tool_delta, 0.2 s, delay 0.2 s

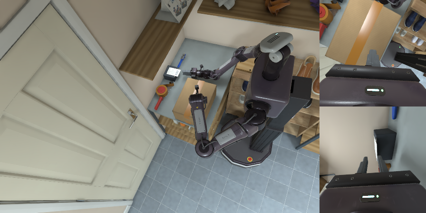R -122 1481 1033, -96 4 27, 4 100 -1, 30. L -7 1294 642, 5 90 43, 100 -1 -9, 0. Base. Camera 2394, -21 88 43, 97 23 0

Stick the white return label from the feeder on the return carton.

R501503501498501500500 L497500499500499501500 B500500500
